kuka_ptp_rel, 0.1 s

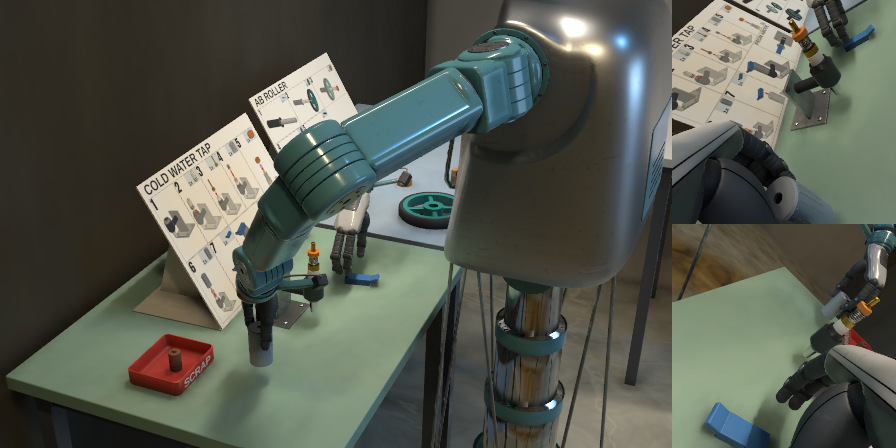R joints 47 26 -80 83 78 -47 -47, 369 -26 50, 0 0 -100, -5 100 0, 62, tips 16 8 124, 21 82 125, 4 87 125. L joints 80 72 -128 104 86 -7 -19, 362 330 89, 0 -1 -100, -71 71 -1, 33, tips 15 -23 124, 21 -71 125, 5 -71 125. Torso joints 480. Base. Camera -300 1354 886, 41 -80 -44, -89 -45 -1

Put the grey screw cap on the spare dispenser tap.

R: PTP_REL {A1 -0.01, A2 0.04, A3 0.02, A4 -0.01, A5 0.07, A6 0.01, A7 -0.09}
R: GRIP(42.1)
R: SET_thumb({thumb_x 0.0, thumb_y 2.5, thumb_z 0.1})
R: SET_index({index_x 0.0, index_y 2.2, index_z 0.0})
R: SET_middle({middle_x 0.0, middle_y -3.5, middle_z 0.1})
L: PTP_REL {A1 -2.57, A2 0.98, A3 3.65, A4 1.45, A5 -7.96, A6 -1.33, A7 7.93}
L: GRIP(18.5)
